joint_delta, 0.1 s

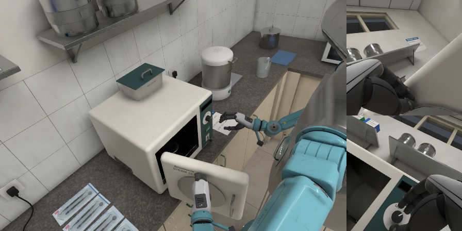R joints 5 32 -55 102 -97 -39 124, 430 -75 226, 81 34 -48, 48 11 87, 32, tips 15 23 124, 21 70 125, 4 70 125. L joints -12 93 -47 115 48 56 11, 306 286 307, 50 -65 -58, -45 38 -81, 0, tips 15 -40 124, 21 -50 125, 4 -49 125. Torso joints 536. Camera 41 623 1002, 55 -52 -66, -75 -64 -12

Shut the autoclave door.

R500501500500500500501499t500500500i500500500 L526452528533472408472500t500496499i500502499m500501500
